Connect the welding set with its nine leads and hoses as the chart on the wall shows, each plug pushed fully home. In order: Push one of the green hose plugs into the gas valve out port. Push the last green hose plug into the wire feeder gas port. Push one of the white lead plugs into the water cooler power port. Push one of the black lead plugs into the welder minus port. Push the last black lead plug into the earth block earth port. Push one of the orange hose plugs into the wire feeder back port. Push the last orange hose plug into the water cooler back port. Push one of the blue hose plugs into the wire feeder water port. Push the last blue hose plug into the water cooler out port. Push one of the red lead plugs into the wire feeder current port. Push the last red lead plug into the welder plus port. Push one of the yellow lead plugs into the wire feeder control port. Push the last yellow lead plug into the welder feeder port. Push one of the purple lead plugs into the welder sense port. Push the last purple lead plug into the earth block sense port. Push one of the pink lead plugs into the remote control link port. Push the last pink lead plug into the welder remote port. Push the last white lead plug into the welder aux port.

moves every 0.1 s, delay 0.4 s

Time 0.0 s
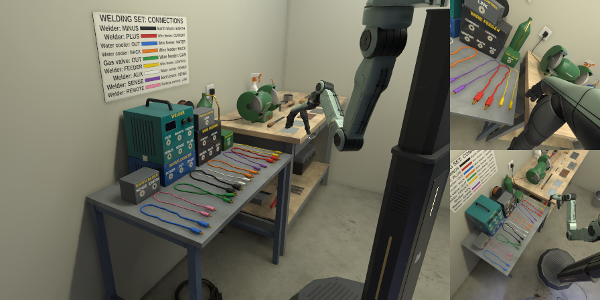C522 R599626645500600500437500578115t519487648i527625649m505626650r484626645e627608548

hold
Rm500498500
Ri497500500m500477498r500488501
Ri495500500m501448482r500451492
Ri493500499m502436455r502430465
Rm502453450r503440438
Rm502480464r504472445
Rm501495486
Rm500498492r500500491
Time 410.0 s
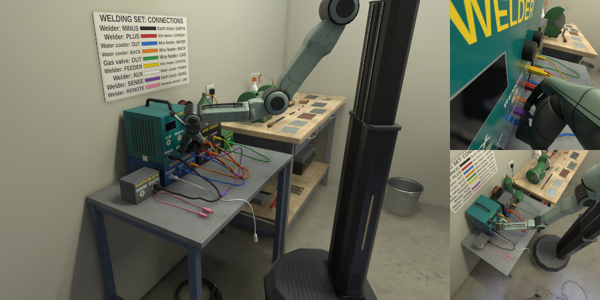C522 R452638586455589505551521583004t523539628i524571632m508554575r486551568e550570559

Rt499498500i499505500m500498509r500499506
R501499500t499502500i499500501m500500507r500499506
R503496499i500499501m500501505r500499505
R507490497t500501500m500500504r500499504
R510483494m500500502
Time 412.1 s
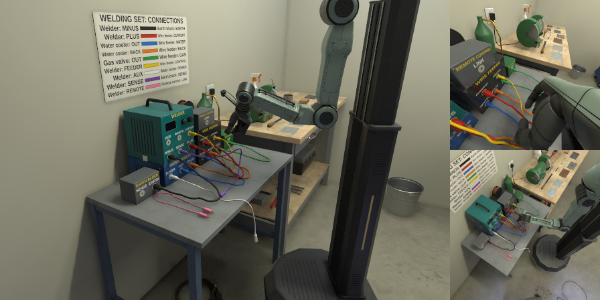C522 R509614601454589504551522583013t522534629i523579631m508552589r487549580e605586562

R517491529
R511497520
R506499511
hold
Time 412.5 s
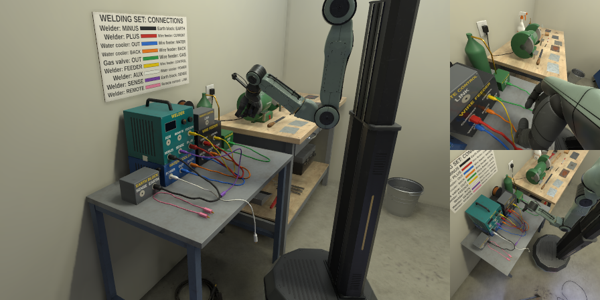C522 R521601618454589504551522583013t522534629i523579631m508552589r487549580e606586562

hold
hold
hold
hold
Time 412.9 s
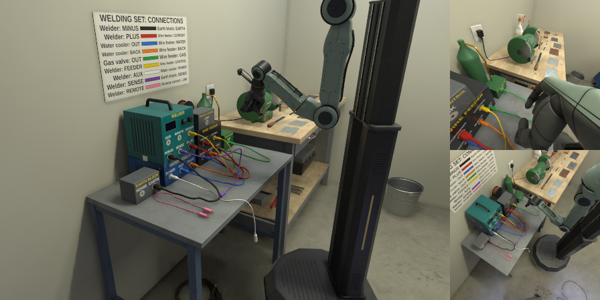C522 R526599625455589505551522583013t522534629i523579631m508552589r487549580e606586561

B500500502
B500500507
B500500515
B500500523
B500500530
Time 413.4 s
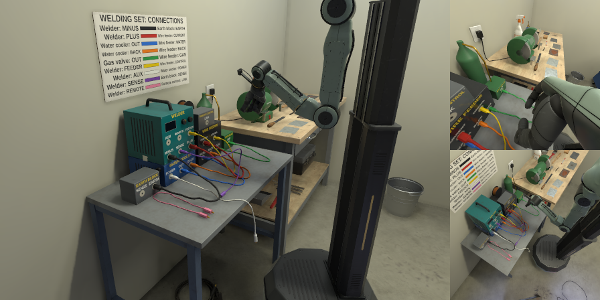C522 R526599625455589505551521583013t522534629i523579631m508552589r487549580e606586561

B500500536
R500500499 B500500543
B500500549
B500500554
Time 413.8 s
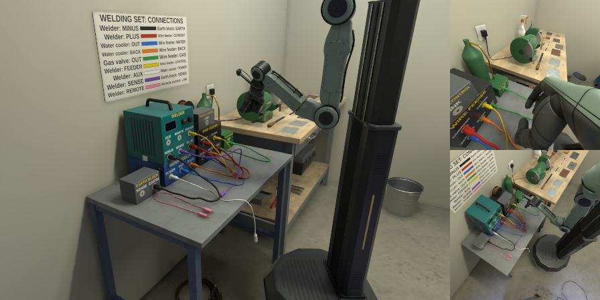C522 R523599620455589503547521586013t522534629i523579631m508552589r487549580e606586560

B500500558
B500500561
B500500564
B500500566
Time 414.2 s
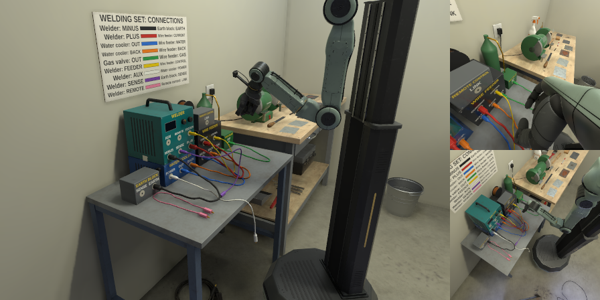C522 R515599605455589497535521591013t522534629i523579631m508552589r487549580e607586558

B500500566
B500500566
B500500566
B500500564
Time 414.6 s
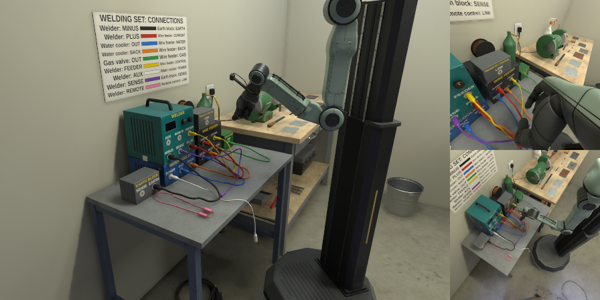C522 R509599584456589488517521596013t522534629i523579631m508552589r487549580e608586554

B500500561
B500500557
B500500552
B500500547
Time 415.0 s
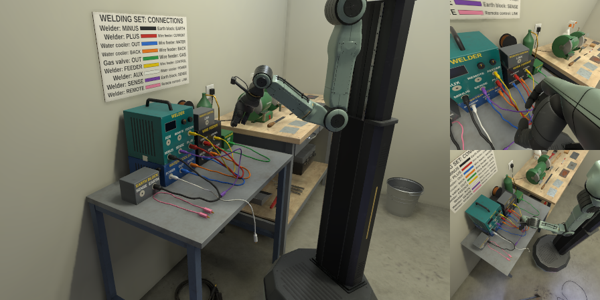C522 R507599560459589479497521598013t522534629i523579631m508552589r487549580e610586551

B500500542
B500500536
B500500529
B500500521
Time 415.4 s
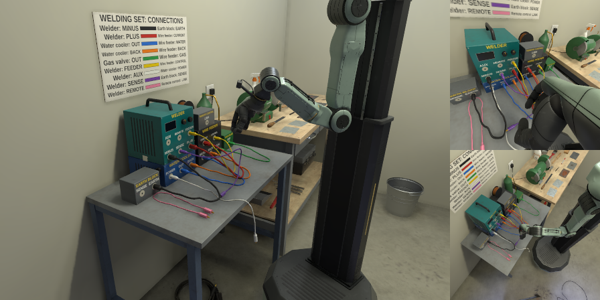C522 R509599540464589473480521596013t522534629i523579631m508552589r487549580e611586549

B500500514
R499500501
B504500501
B513500500
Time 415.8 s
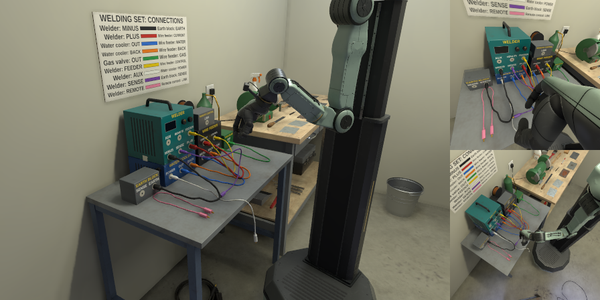C522 R512599528466589469471521593013t522534629i523579631m508552589r487549580e613586547

B524500500
B534500499
B543500499
B549500500
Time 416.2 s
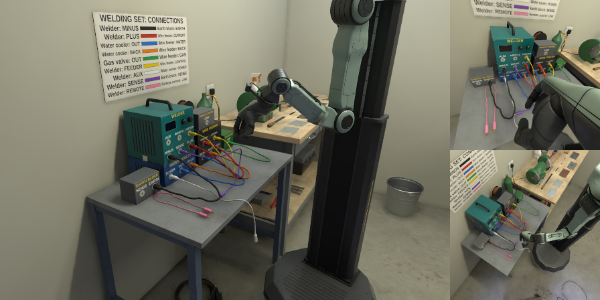C522 R511599526467589468469521593013t522534629i523579631m508552589r487549580e611586545

B554500500
B557500500
B558500500
B556500500
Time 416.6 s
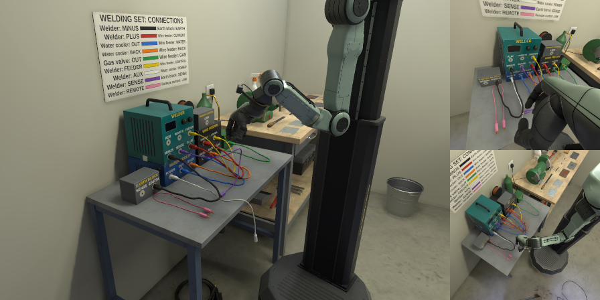C522 R500599513467589468469521593013t522534629i523579631m508552589r487549580e599586532

B553500499
B547500499
B539500500
R502499502 B530500500
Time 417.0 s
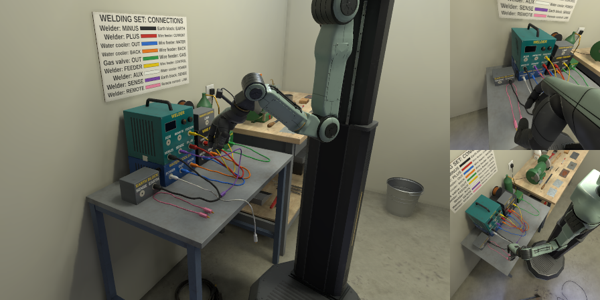C522 R483599495467589469469521593013t522534629i523579631m508552589r487549580e582586514

B520500500
B509500500
hold
hold
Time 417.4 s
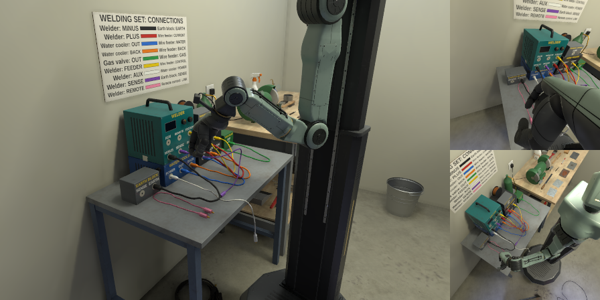C522 R469599481467589469469521593013t522534629i523579631m508552589r487549580e569586501

R501500501
R499506499e500506500
R499514499e499514500
R500520500e500520500
